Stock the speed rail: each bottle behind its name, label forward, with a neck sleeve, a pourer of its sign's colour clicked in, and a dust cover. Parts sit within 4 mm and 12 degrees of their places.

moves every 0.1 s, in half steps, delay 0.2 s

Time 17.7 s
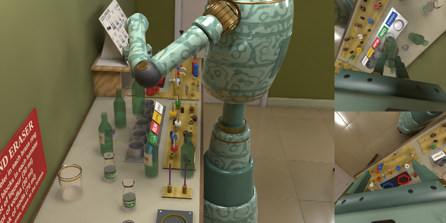C530 R564662764500600501458501409110e620562765 L474669628501600499404500472025e486635560

L506498603503538499500
L507498601503536499500
L506498603502538501500e495496599
L507500601502538501500
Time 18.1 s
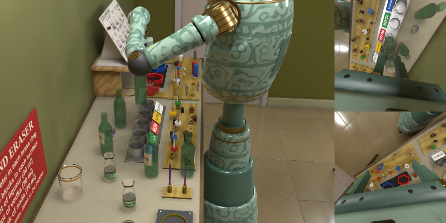C530 R564662764500600501458501409110e620562765 L475669647500600499400500497025e479634581

L507500601502536501500
L506504596503536499500
L506510592503538499500e527500587
L504520581503536499500
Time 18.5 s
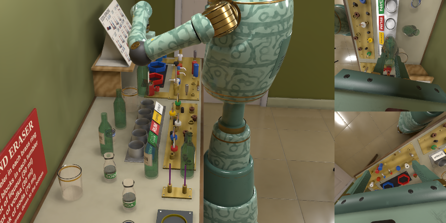C530 R564662764500600500458501409110e620562765 L476669673500600499404500529025e480634604

L504528570502536501500
L505546555502538501500
L503560542503536499500
L502564522503530499500
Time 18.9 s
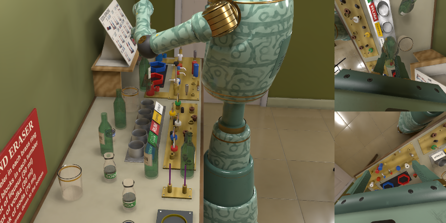C530 R564662764500600500458500409110e620562765 L477673691500600499416501555025e487634622

L500560506501524498500
L499540497501514498500
L500516496
hold
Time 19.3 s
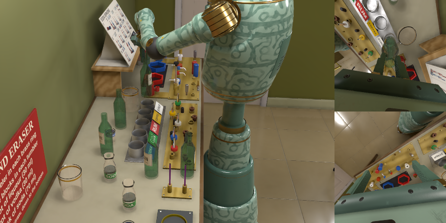C530 R564662764500600500458500409110e620562765 L478686698500600500432501573025e494639628

L501502498500500500500
hold
hold
L503510499
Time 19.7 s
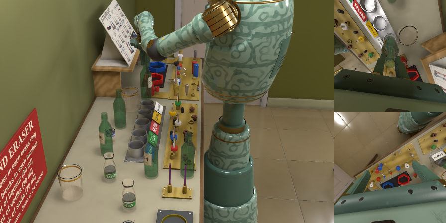C530 R564662764500600500458500409110e620562765 L478688697500600500433500575025e494640627

L505524498500496500500
L505536498
L503542497
L501550498
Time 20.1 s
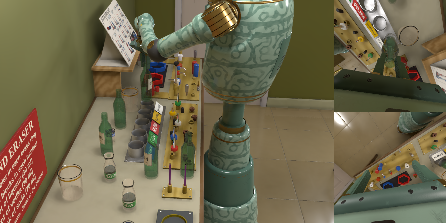C530 R564662764500600500458500409110e620562765 L478691697500600500433500574025e495641627

L500552500
L501546498
L501534498
L500520500
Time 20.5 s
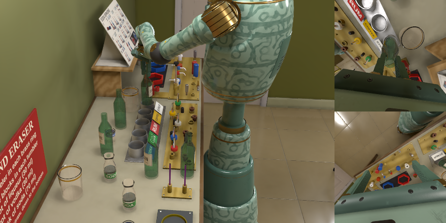C530 R564662764500600500458500409110e620562765 L478700697500600500432500573025e498644627

hold
L501502498
hold
L500500500
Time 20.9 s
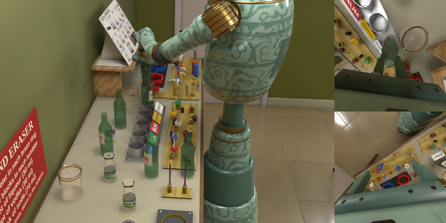C530 R564662764500600500458500409110e620562765 L478706697500600500432500574025e499645628

hold
hold
hold
L500498500
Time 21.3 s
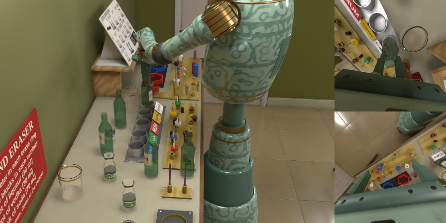C530 R564662764500600500458500409110e620562765 L478706697500600500432500574025e499645628

hold
hold
hold
hold
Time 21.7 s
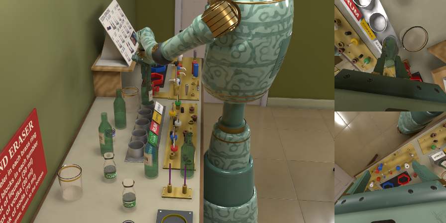C530 R564662764500600500458500409110e620562765 L478706697500600500432500574025e499645628

L501500498500500500521
hold
hold
hold
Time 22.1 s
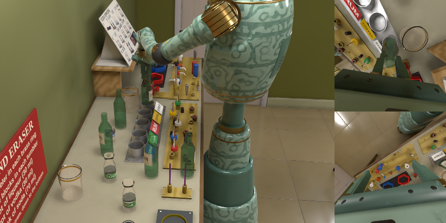C530 R564662764500600500458500409110e620562765 L478706697500600500432500573043e499645628

hold
hold
L499470497500492500500
L496442492500484500503
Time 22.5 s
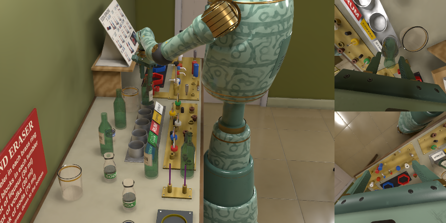C530 R564662764500600500458500409110e620562765 L478706697500600500432500573046e499645628

L480434473500476500500
L463438452500468500500
L446464433500468500500
L438488421500470500500
